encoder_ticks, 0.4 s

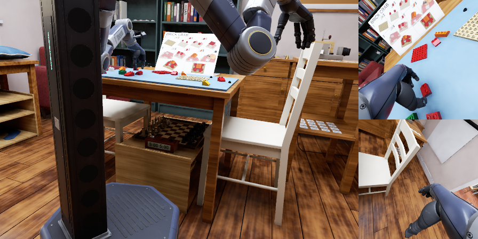R joints 60 47 -44 114 32 -106 21, 464 -343 930, 0 0 -100, 97 -26 0, 96, tips 15 -12 123, 21 106 124, 4 106 125, -13 107 122, -28 104 102. L joints 91 16 -49 108 21 -81 -12, 384 460 774, 0 0 -100, -92 -40 0, 32, tips 15 -14 124, 15 -79 126, 6 -43 74, -10 -40 66, -22 -39 60. Torso joints 496. Base. Camera -354 -759 912, 63 72 -30, 76 -64 5
2725,2586,1547,3342,2413,846,2290,96,15,-12,123,21,106,124,4,106,125,-13,107,122,-28,104,102,3084,2229,1487,3276,2291,1121,1915,32,15,-14,124,15,-79,126,6,-43,74,-10,-40,66,-22,-39,60,496,0,0,2048

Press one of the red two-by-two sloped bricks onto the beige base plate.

2726,2586,1547,3342,2413,846,2290,96,15,-12,123,21,106,124,4,106,125,-13,107,122,-28,104,102,3057,2182,1529,3248,2264,1164,1874,19,15,-23,124,15,-69,126,6,-44,74,-10,-40,66,-21,-39,60,496,0,0,2048
